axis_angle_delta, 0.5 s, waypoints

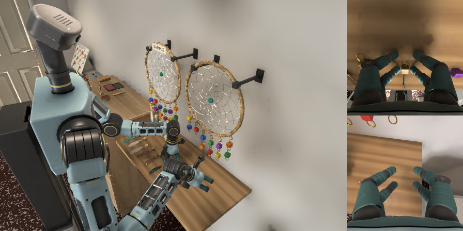R 480 -222 155, 67 12 -74, 26 -96 9, 34, tips 19 -25 131, 19 25 131, -19 25 131, -19 -25 131. L 451 66 18, -13 -3 -99, 19 -98 0, 27, tips 19 23 131, 19 -20 130, -19 -18 131, -19 18 131. Base. Camera 100 -715 874, 37 76 -54, 90 -44 -1

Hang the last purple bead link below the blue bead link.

right position: -1.5 7.2 -3.8; rotation: -0.65 0.28 0.71 53.2; gripper: 3.4; thumb: 0.0 0.0 0.0; index: 0.0 0.0 0.0; middle: 0.0 0.0 0.0; ring: 0.0 0.0 0.0
left position: 0.0 0.1 0.2; gripper: 3.1; thumb: 0.0 0.2 0.0; index: 0.0 -0.3 0.1; middle: 0.0 -0.4 0.0; ring: 0.0 0.4 0.0
base: 0.0 0.0 0.0
